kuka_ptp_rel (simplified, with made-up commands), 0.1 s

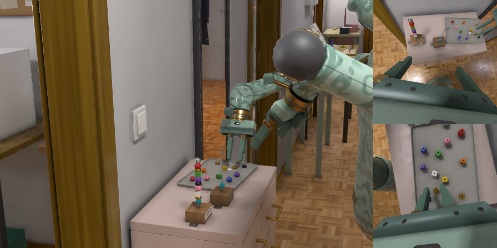R joints 87 69 -96 94 -89 70 -84, 489 -329 46, 8 46 -88, 99 -16 1, 27. L joints 129 30 -104 142 -130 77 -114, 375 40 223, 48 -30 -83, -53 -85 0, 110. Torso joints 301. Camera 361 1358 617, 16 -95 -26, -99 -16 -2

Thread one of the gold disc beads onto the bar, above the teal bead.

; hold
